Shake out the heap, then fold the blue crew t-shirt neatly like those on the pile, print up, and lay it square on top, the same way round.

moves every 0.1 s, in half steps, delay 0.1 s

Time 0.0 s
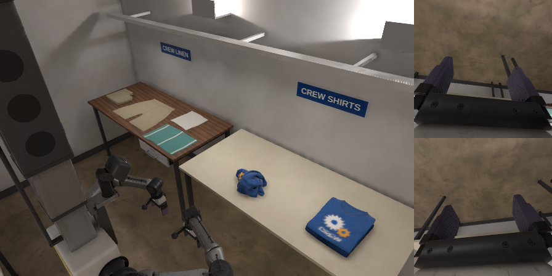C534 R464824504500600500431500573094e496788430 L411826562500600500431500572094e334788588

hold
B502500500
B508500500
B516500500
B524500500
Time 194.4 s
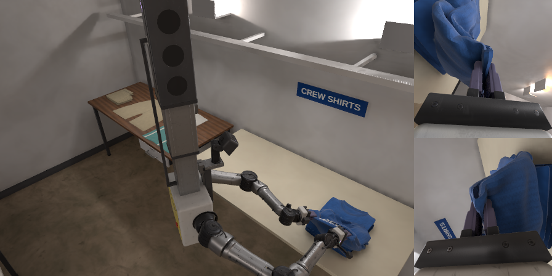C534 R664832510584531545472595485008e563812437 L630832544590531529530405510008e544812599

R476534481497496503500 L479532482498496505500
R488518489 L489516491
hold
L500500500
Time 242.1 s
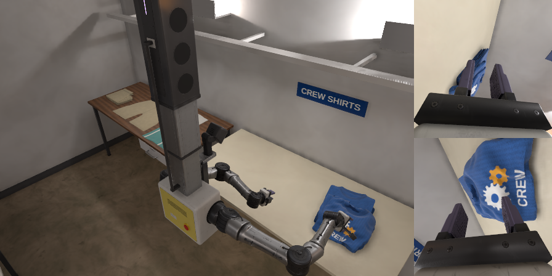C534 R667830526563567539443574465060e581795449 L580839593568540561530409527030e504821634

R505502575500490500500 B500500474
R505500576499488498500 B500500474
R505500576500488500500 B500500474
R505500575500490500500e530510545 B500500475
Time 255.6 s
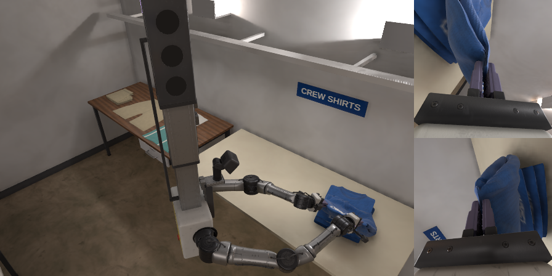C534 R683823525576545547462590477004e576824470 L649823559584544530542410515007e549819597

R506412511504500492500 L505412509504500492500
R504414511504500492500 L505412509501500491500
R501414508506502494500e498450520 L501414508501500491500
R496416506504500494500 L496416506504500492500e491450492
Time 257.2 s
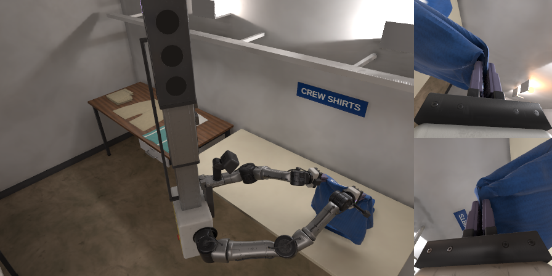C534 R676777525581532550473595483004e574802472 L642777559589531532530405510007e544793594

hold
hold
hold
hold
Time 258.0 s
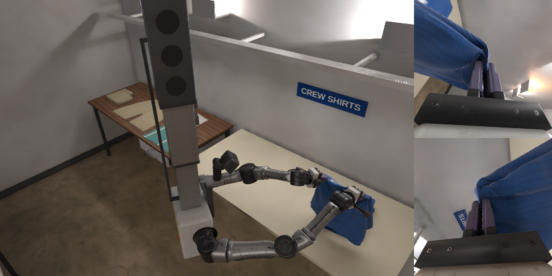C534 R676777525581532550473595483004e574802472 L642777559589531532530405510007e544794594

hold
hold
hold
hold
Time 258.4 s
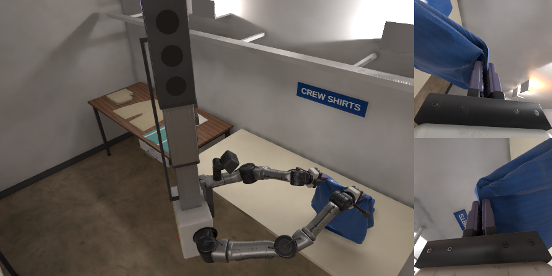C534 R676777525581532550473595483004e574802472 L642777559589531532530405510007e544794594

hold
hold
hold
hold
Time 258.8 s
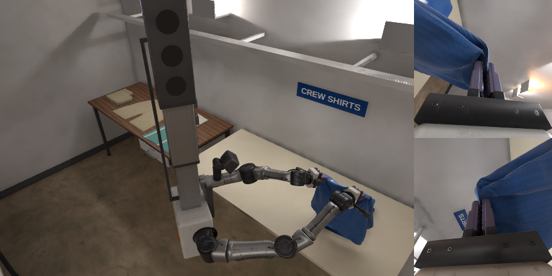C534 R676777525581532550473595483004e574802472 L642777559589531532530405510007e544794594

hold
hold
hold
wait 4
B500500506
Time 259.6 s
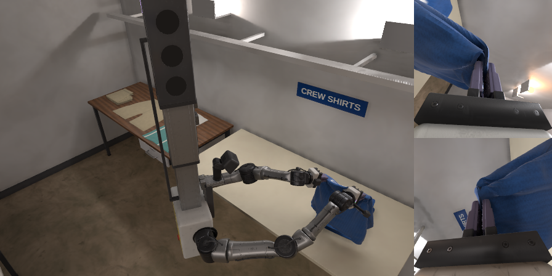C534 R676777525581532550473595483004e574802472 L642777559589531532530405510007e544794594

B500500520
B500500537
B500500552
L501498504 B500500563
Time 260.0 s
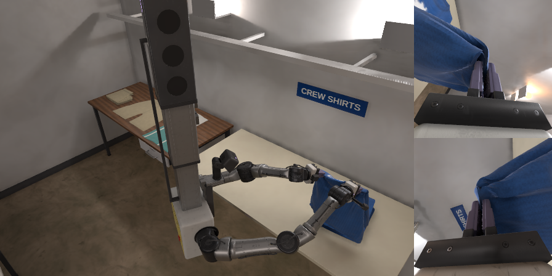C534 R677777540577532555474595481004e577802478 L640777572587531538529405512007e541794599

B500500569
B500500568
B500500562
B500500551
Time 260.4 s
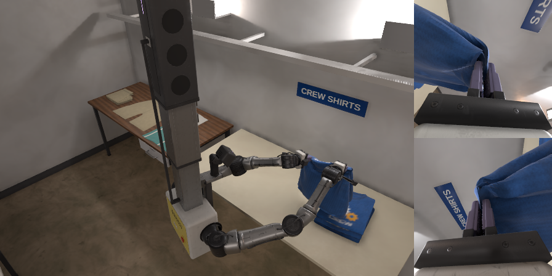C534 R673777583565532569478595477004e587802502 L631776607578531554526405517007e529793613

B500500537
B500500519
hold
hold
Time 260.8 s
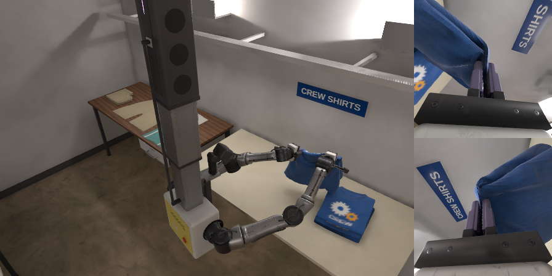C534 R668777603558532575481595475004e591802517 L624776623573531561524405520007e520793621

hold
hold
hold
hold
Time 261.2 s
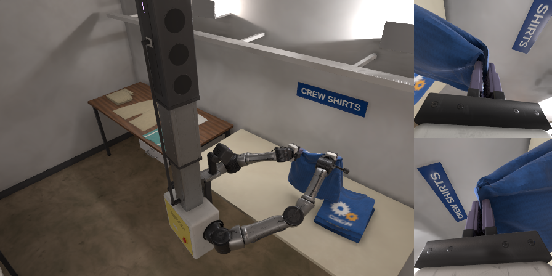C534 R668777602558532575481595475004e591802516 L624777622573531561524405520007e520793621

hold
hold
hold
hold
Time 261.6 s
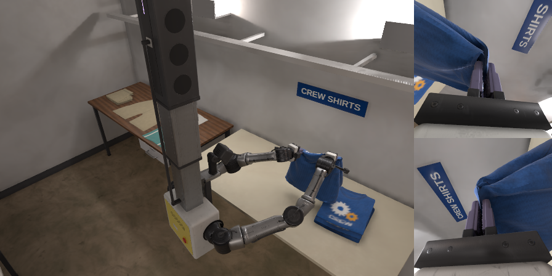C534 R668777602558532575481595475004e591802516 L624776622573531561524405520007e520793621

hold
hold
hold
hold
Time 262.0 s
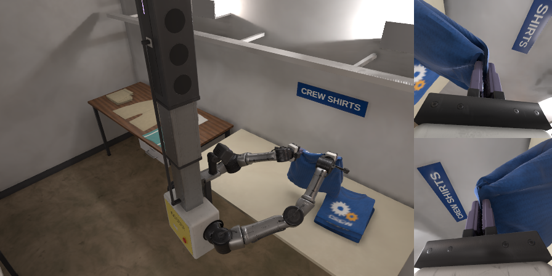C534 R668777602558532575481595475004e591802516 L624776622573531561524405520007e520793621

hold
hold
hold
R500498500 L500498500
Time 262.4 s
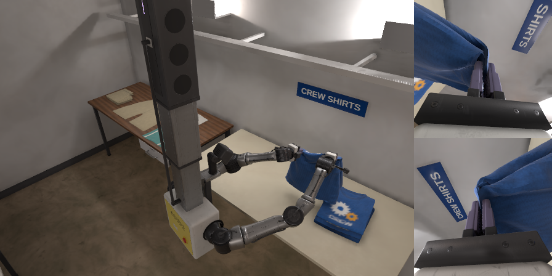C534 R668777602558532575481595475004e591802516 L624776622573531561524405520007e520793621

R500490500e500490500 L500490500e500490500
R500474500e500474500 L500474500e500474500
R500456500e499458503 L500456500e499460498
R502448499e498452505 L502448499e500454494
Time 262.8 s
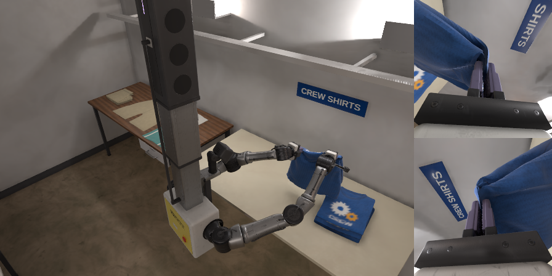C534 R668773602558532575481595475004e591799516 L624773622573531561524405520007e520791620

R502452499e498454505 L502452499e501454496
R500456500e499458503 L500456500e499456498
R498462501e500462500 L500462500e501462502
R500462500e500462500 L500462500e501462502
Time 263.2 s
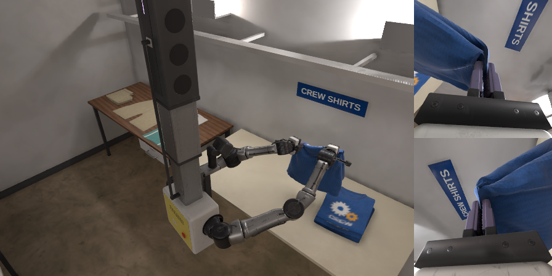C534 R668763602558532575481595475004e591790517 L624763622573531561524405520007e520781619

R500464500e501462497 L500464500e501464502
R500472500e502470495 L500472500e501470508
Re504484494 Le501484508
hold
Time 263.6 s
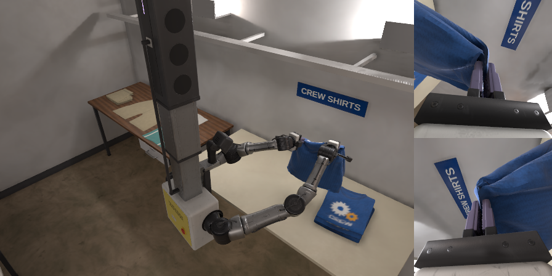C534 R668756602558532575481595475004e591782517 L624756622573531561524405520007e520774620

hold
R500498500
hold
hold
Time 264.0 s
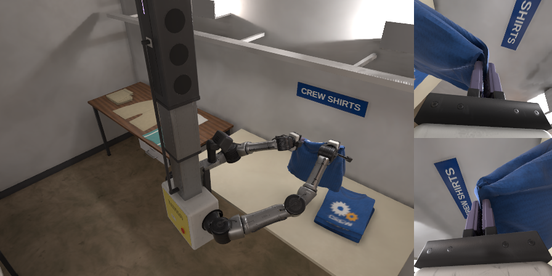C534 R668757602558532575481595475004e591782516 L624757622573531561524405520007e520773621

hold
hold
hold
R491500522502502499500 L496498531501502497500
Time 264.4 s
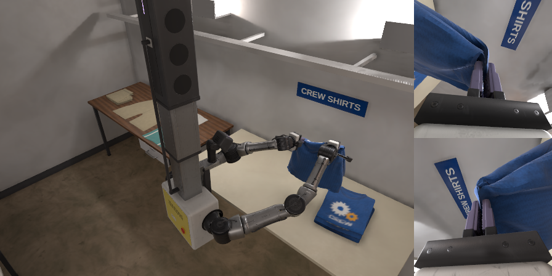C534 R668757602558532575481595475004e591782516 L624757622573531561524405520007e520773621

R478500548501506497500 L490500563501506497500
R467504571503508497500 L486504594501508497500
R462508579503510497500 L484508607502510495500
R463514576504512494500 L483514610504510494500
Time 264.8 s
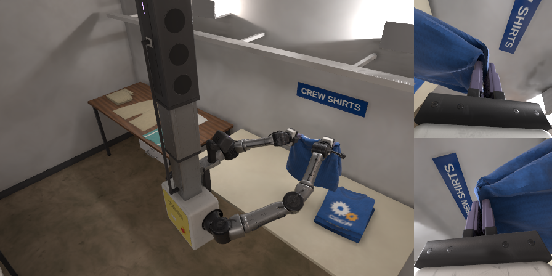C534 R663757612562530573481596478004e590782521 L622757636576530558524404518007e517776631

R461518577504512494500 L482518608502510495500
R463524572504512494500 L481522599502510495500
R466526567504512494500 L483526593504512494500
R469530557505512496500 L485532579504512494500
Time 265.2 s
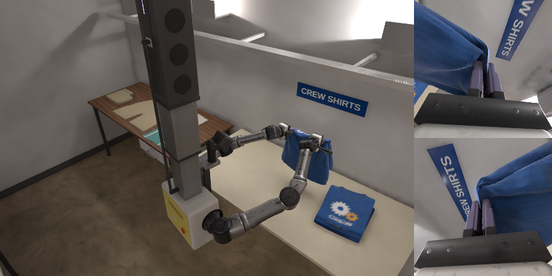C534 R656762628569525568483597482004e588783530 L618761658581526553521403514007e510782648

R473532550505514496500 L488534570502510493500e463528553
R478536541504514494500 L490536556502510493500e467526545
R482540534504512494500 L491540548502512495500e469536538
R489544523503512497500e495522516 L493544534504512494500e474542530
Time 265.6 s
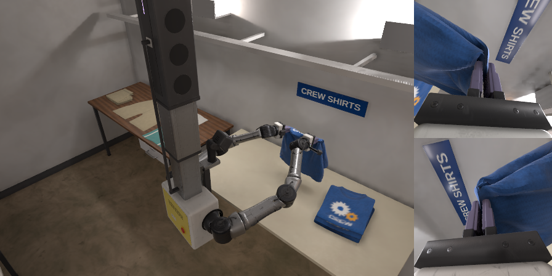C534 R650769638576520561484598487004e585786538 L616769671586521547518402511007e502789660

R493546515503512497500 L495546523502510495500e479534526
R496550508 L499550509501508497500e481536519
R498564501500504500500 L499562503e490538514
R499576496499504503500 L497578497499502503500
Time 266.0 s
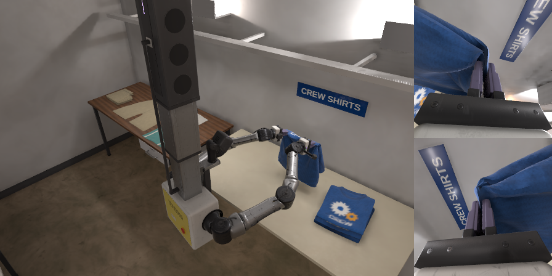C534 R648779641580518557485598490004e585792540 L615779676589518541517402508007e497797665

R496586493497502503500 L494586494
R490590491497500503500 L490590491499500504500
R484582484497500503500 L485582486499500504500
R477576476498500505500 L478576478498500505500
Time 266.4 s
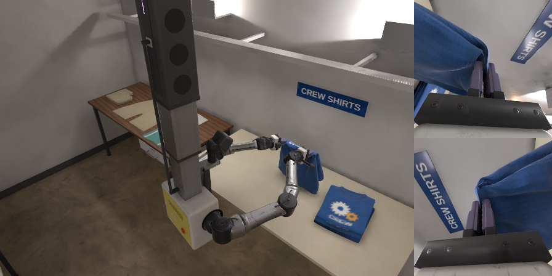C534 R647797639581521555483598488004e587802537 L613797674589521541519402509007e495807668

R469574471 L471572470498500505500
R465570466497500503500e513538453 L463568466498500505500
R462564462496500506500e512532454 L459564461498500505500
R458558459496500506500e511526452 L457560460498500505500
